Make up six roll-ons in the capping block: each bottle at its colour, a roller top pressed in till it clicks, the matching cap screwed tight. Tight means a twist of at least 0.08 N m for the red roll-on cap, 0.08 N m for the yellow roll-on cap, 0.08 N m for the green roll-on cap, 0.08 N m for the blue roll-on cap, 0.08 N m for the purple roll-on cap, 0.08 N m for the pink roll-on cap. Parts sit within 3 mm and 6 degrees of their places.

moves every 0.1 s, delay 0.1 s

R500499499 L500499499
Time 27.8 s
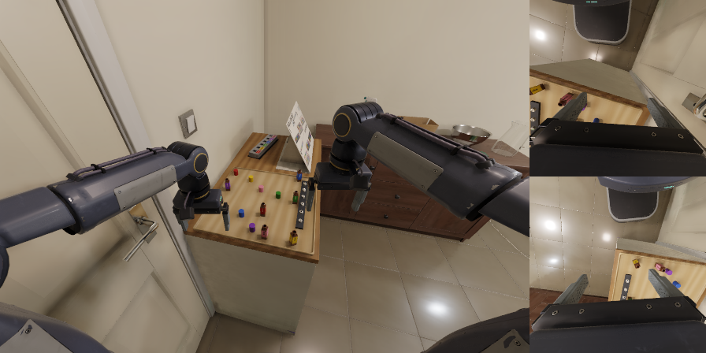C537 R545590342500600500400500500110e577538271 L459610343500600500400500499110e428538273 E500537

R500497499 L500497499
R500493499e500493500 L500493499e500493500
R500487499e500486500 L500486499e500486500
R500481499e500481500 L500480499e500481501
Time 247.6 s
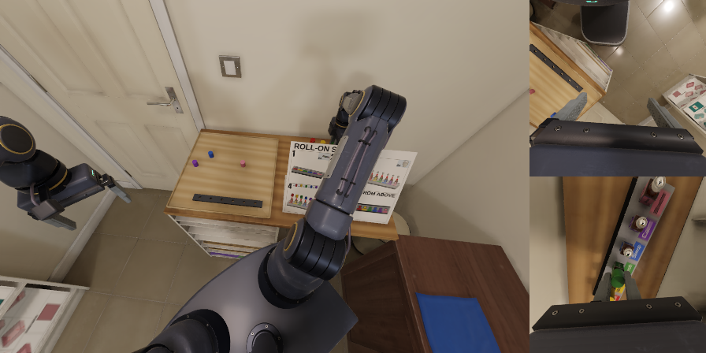C555 R581664413500600500503500400022e563567347 L404606303500600500419500442110e418533227 E465555

R500501498500553500500
R500501498499553500500
R499501498499554500500
R499501498500553500500
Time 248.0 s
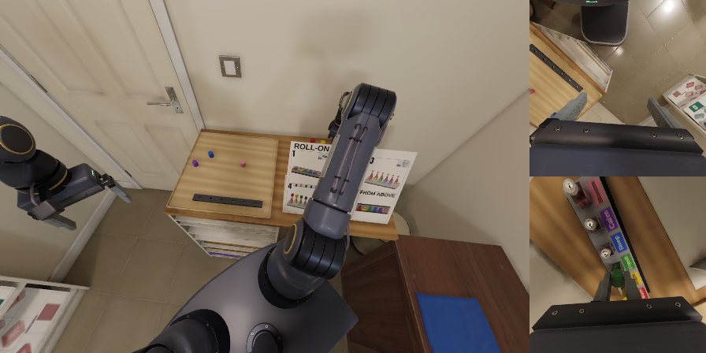C555 R581664413500600500438500422022e559566349 L404606303500600500419500442110e418533227 E465555

R499501498500553501500
R499501498500552501500
R499501498500553500500
R499501498500553500500
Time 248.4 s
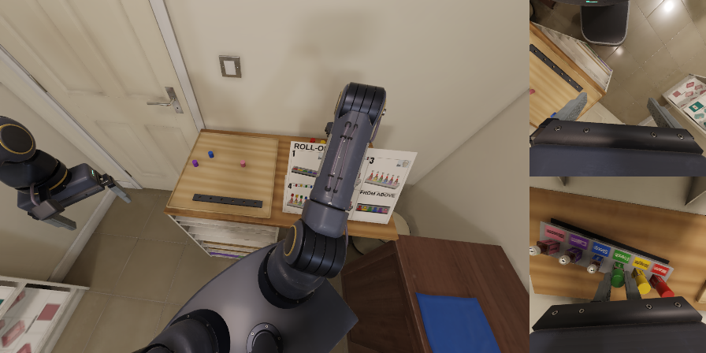C555 R581664413500600500400500500022e554566351 L404606303500600500419500442110e418533227 E465555

R499501498500553501500
R499501498500553501500
R499501498500553500500e485505507
R499501498500553500500
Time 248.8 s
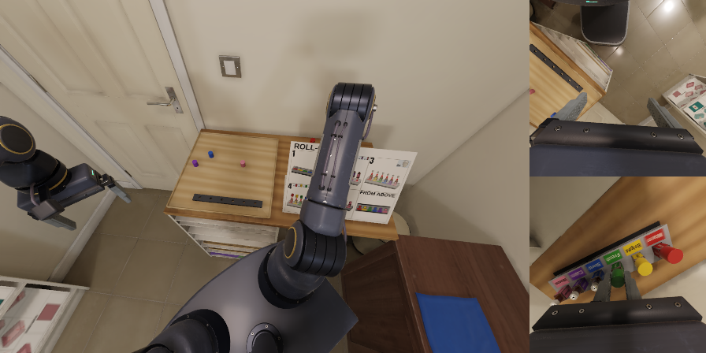C555 R581664413500600500429500571022e550566352 L404606303500600500419500442110e418533227 E465555

R499501498500553501500
R499501499500552501500
R499501499500553500500
R499501499500553500500
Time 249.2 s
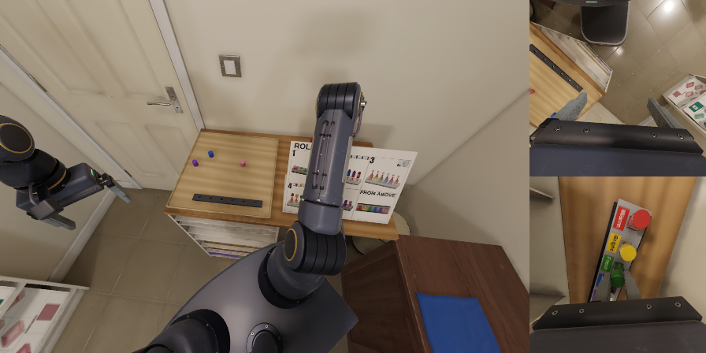C555 R581664413500600500501500600022e544568355 L404605303500600500419500442110e418533227 E465555

R499501499500553500500
R499501499500552500500
R499501499500553500500
R499501499500553500500
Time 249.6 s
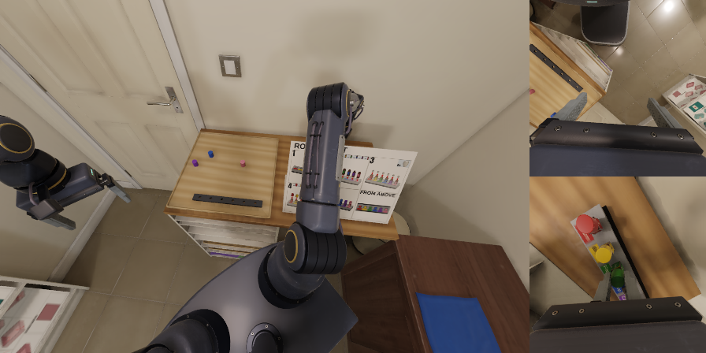C555 R581664413500600500572500569022e540570357 L404606303500600500419500442110e418533227 E465555

R499501499500553500500
R500501498500554500500
R500501498500551500500
R500501499500540500500
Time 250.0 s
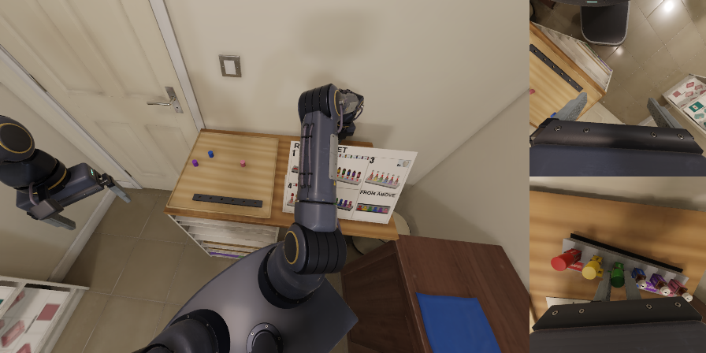C555 R581664413500600500600500498022e536573359 L404606303500600500419500442110e418533227 E465555

R499501499500525500510
R499500499500512500508
R500500498500504500500
hold
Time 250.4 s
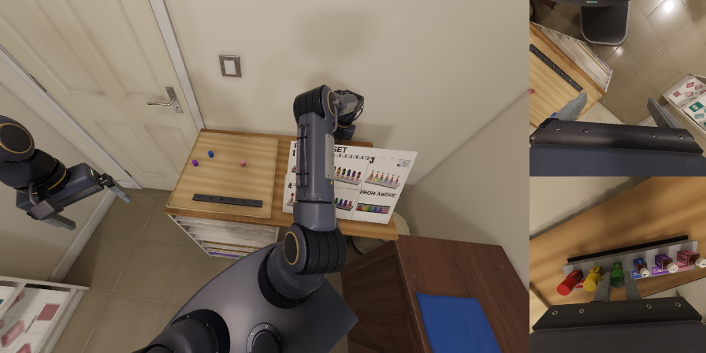C555 R581664413500600500591500458022e534574360 L404606303500600500419500442110e418533227 E465555

R499499499
hold
hold
hold
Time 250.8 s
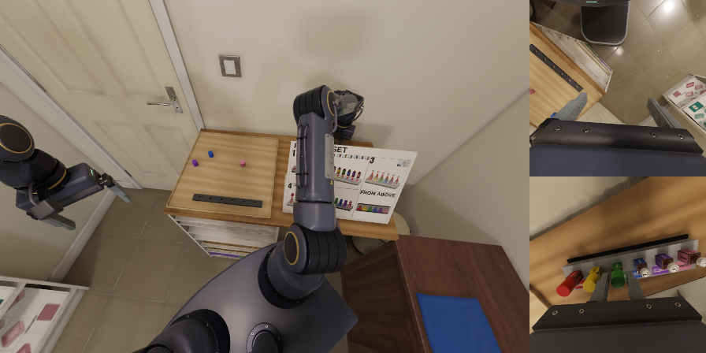C555 R581664413500600500590500457030e533574360 L404605303500600500419500442110e418533227 E465555

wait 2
R500498498500483500500
R500498498500464500500
R501498498500454500500e506495497
R501498499500449500500
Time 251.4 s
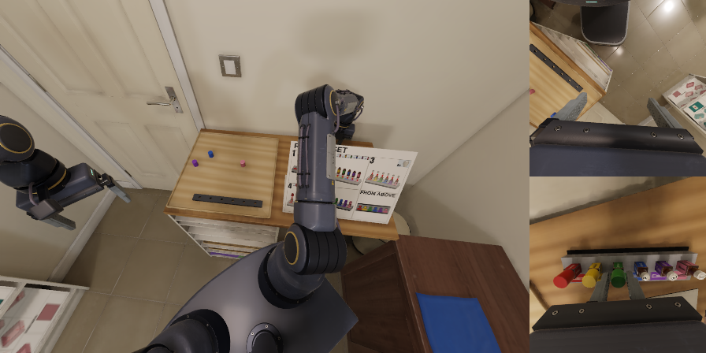C555 R581664413500600500596500473030e535573359 L404605303500600500419500442110e418533227 E465555

R500498499501448500500
R500499499501447500500
R499499498500448500500
R499499499500448500500
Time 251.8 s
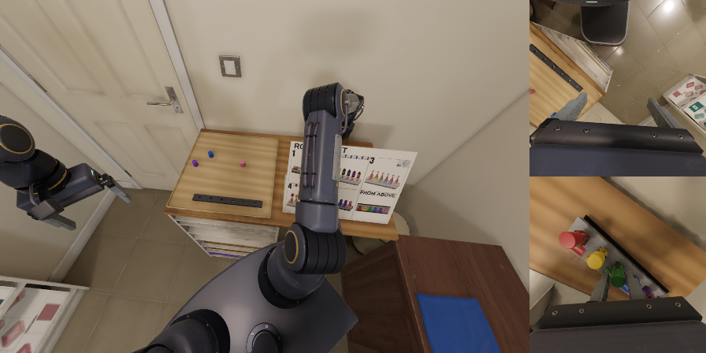C555 R581664413500600500583500556030e539570357 L404606303500600500419500442110e418533227 E465555

R500499499500448500500
R500499499500448500500
R500498499500448500500
R500498498500448500500
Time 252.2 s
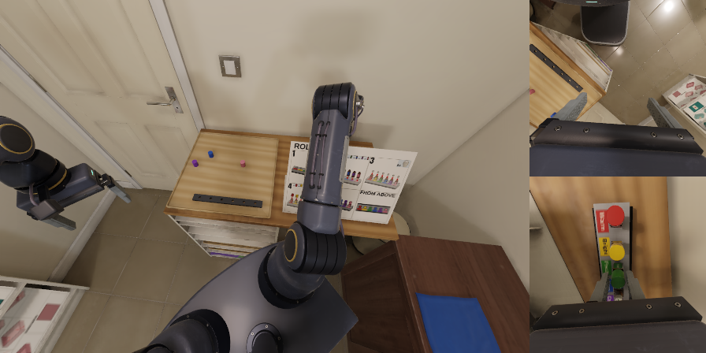C555 R581664413500600500518500598030e544568355 L404606303500600500419500442110e418533227 E465555

R500499498500448500500
R499499499500448500500
R500499499500448500500
R500498499500447500500
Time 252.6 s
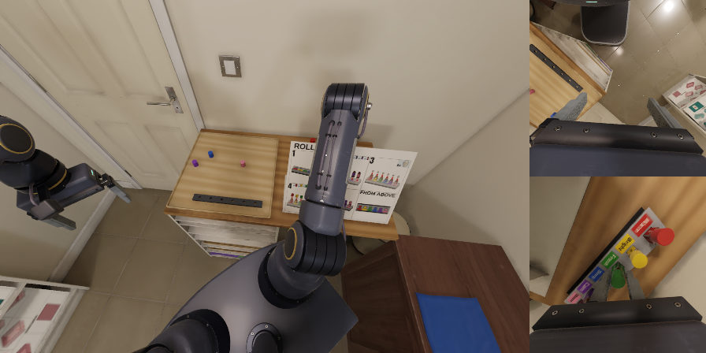C555 R581664413500600500443500582030e548567353 L404606303500600500419500442110e418533227 E465555

R500498499500448500500
R500499498500448500500
R500499498500449500500
R499499499500447500500
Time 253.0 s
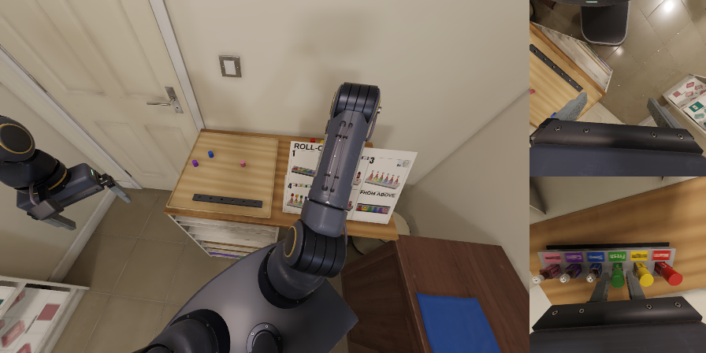C555 R581664413500600500403500526030e553566351 L404606303500600500419500442110e418533227 E465555

R500499499500448500500
R500499499500447500500
R500498499500447500500
R500498498500447500500
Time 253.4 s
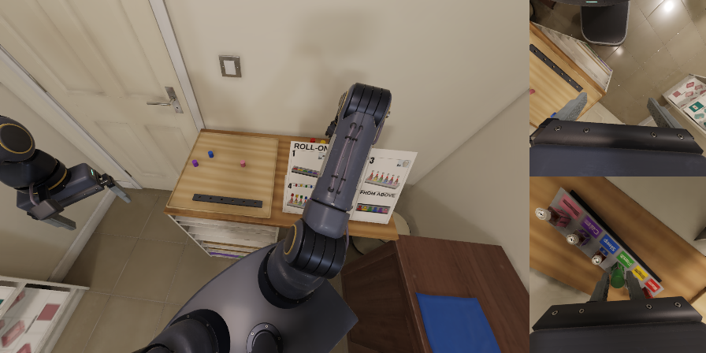C555 R581664413500600500419500441030e558566349 L404606303500600500419500442110e418533227 E465555

R500499498500448500500
R499500499500448501500
R499499499500448501500
R500499498501448500500
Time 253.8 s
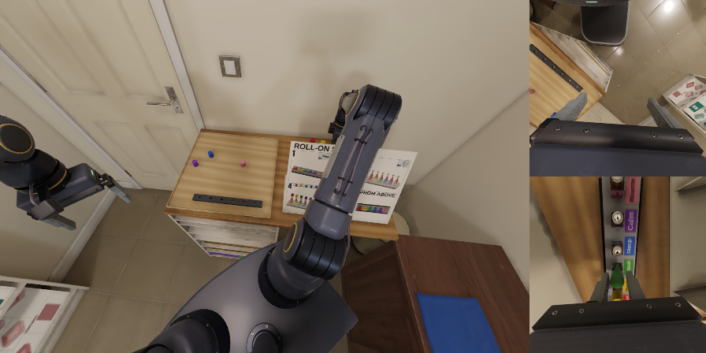C555 R581664413500600500486499401030e563567348 L404606303500600500419500442110e418533227 E465555

R500499498501448500500
R500499499500447500500
R500499499500447500500
R499499499500451500500
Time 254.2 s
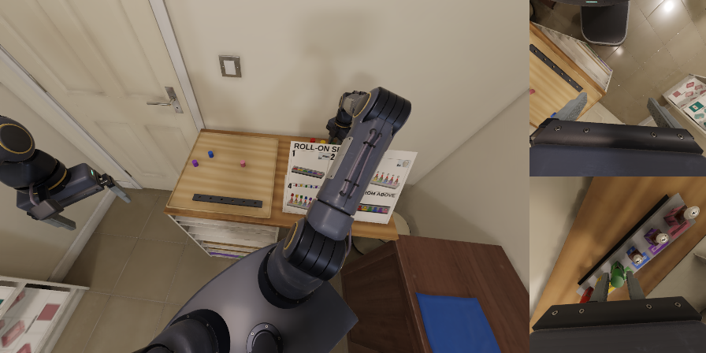C555 R581664413500600500561500421030e567568346 L404606303500600500419500442110e418533227 E465555

R499498499500462500500
R500498499501477500485
R500499498501489500500
hold
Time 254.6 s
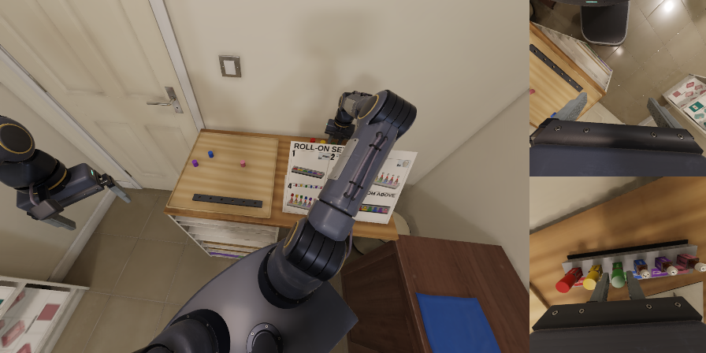C555 R581664413500600500594500467030e570569345 L404606303500600500419500442110e418533227 E465555

R500499499500500500500
hold
hold
hold
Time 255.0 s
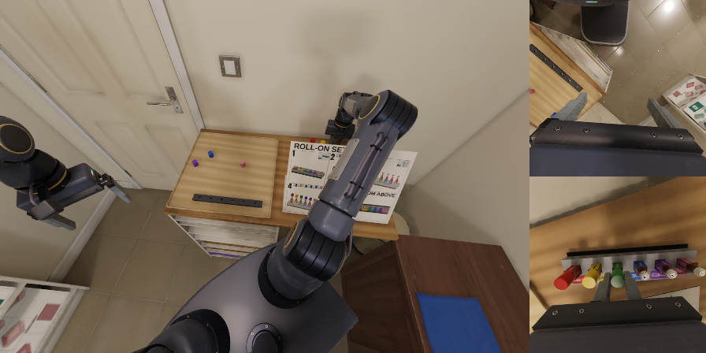C555 R581664413500600500595500469023e570569345 L404606303500600500419500442110e418533227 E465555

hold
R499499499500518500500
R499499499500536500500
R500500499500546500500
R500500498500550500500e488497505
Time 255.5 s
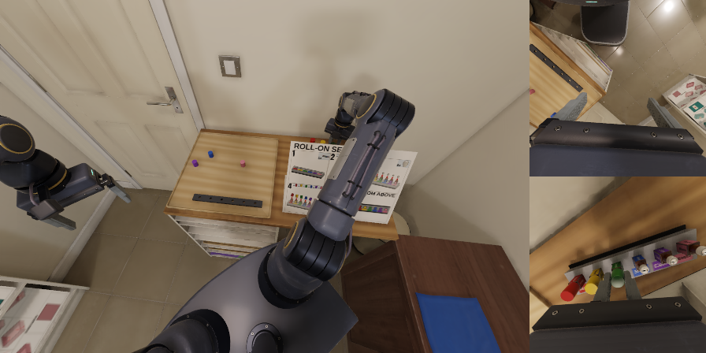C555 R581664413500600500579500438023e568568345 L404606303500600500419500442110e418533227 E465555

R500500498500552500500
R500500498500552500500
R500500498500552500500
R500500498499552500500
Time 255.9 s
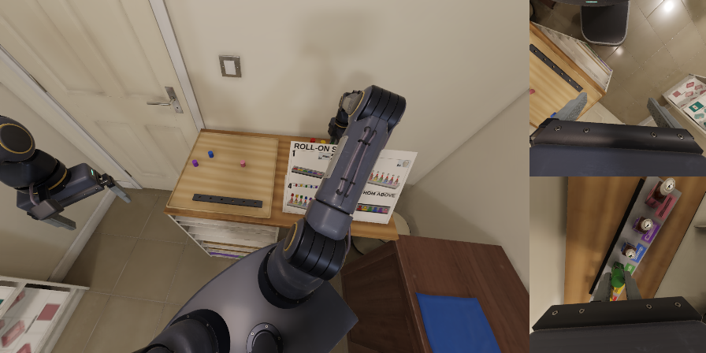C555 R581664413500600500512500401023e564567347 L404606303500600500419500442110e418533227 E465555

R500500498499552500500
R500500498500552500500
R500500498500553500500
R500500498499552500500
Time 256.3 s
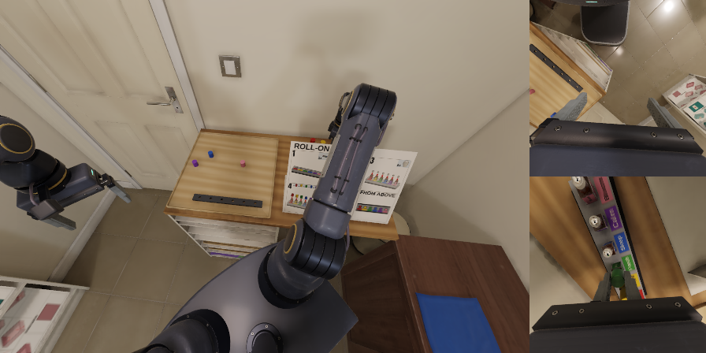C555 R581664413500600501438500422023e560566349 L404606303500600500419500442110e418533227 E465555

R500500498499553500500
R499500498499552500500
R499500498499552500500
R499500498500552500500
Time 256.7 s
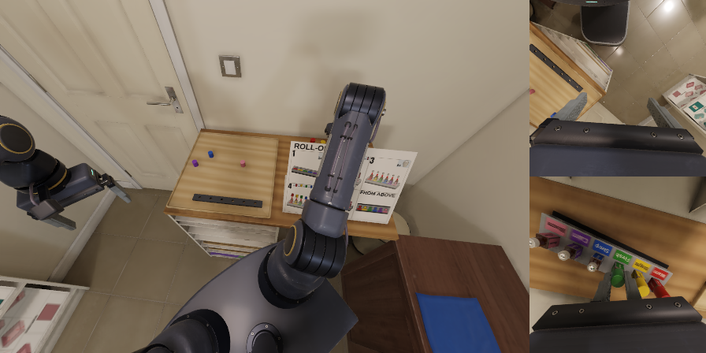C555 R581665413500600500400500490023e555566350 L404606303500600500419500442110e418533227 E465555

R499500498500552500500
R499500498500551500500
R499500498499552501500
R499500498500552501500
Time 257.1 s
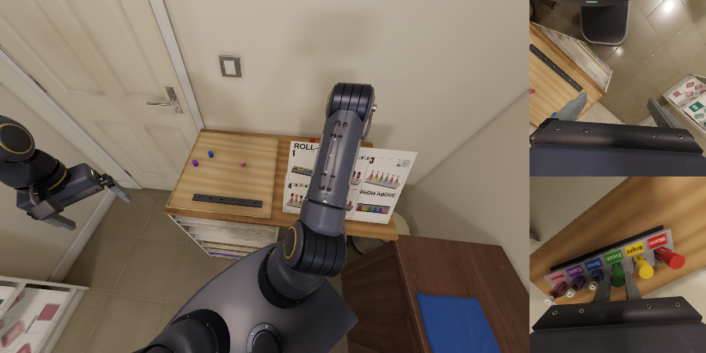C555 R581665413500600501417500556023e550566352 L404606303500600500419500442110e418533227 E465555

R499500498500553500500
R499500498500553500500
R499500498500553501500
R499500498500551501500
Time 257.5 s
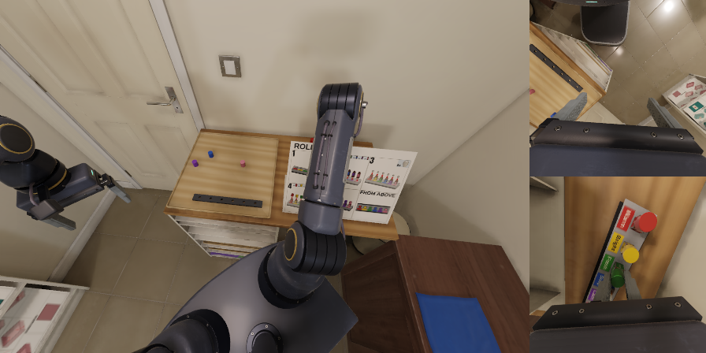C555 R581665413500600501492500600023e546568354 L404606303500600500419500442110e418533227 E465555

R499500498499552500500
R499500498499553500500
R499500498500552500500
R499500498500551500500
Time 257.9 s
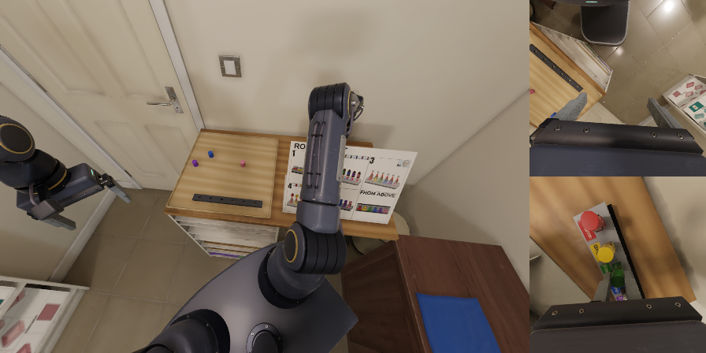C555 R581665413500600500566500575023e541569356 L404606303500600500419500442110e418533227 E465555

R499500499500552500500e487509507
R500500499500553500500
R500500499500553500500
R500500499500550500500
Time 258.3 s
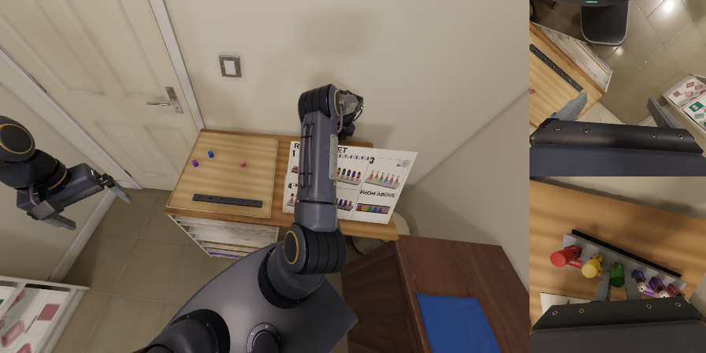C555 R581665413500600500599500516023e536572359 L404606303500600500419500442110e418533227 E465555

R500500499500539500500
R500499499500525500500
R500499498500512500500
hold
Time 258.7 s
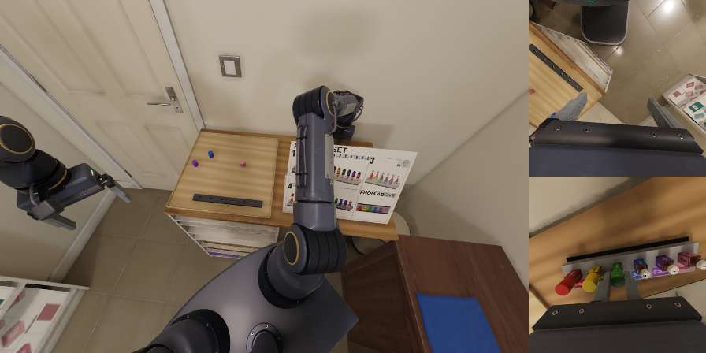C555 R581665413500600500591500458023e533575360 L404606303500600500419500442110e418533227 E465555

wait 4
R500500498
hold
hold
R500500498500501500510
hold
hold
hold
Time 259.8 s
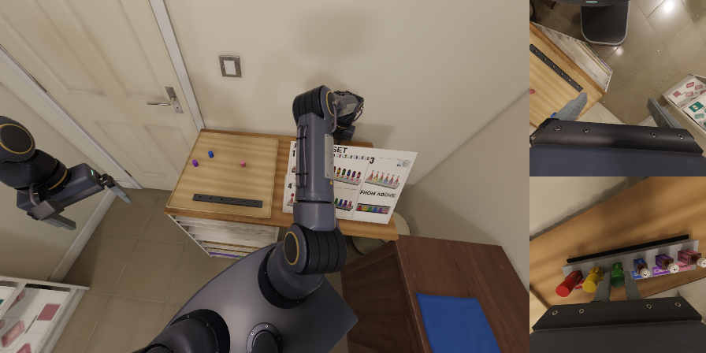C555 R581665413500600500590500457023e533574360 L404606303500600500419500442110e418533227 E465555

hold
hold
R500492499500495500500
R500481499500487500500
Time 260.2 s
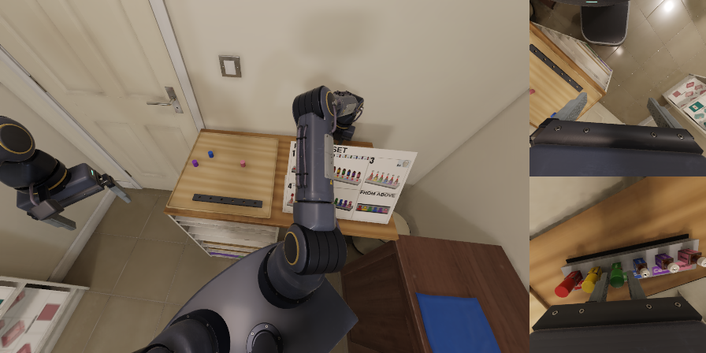C555 R581665413500600500590500457033e533575360 L404606303500600500419500442110e418533227 E465555

R490474499500477500510
R474472499500467500500
R458480499499462500500
R447490499499460500500
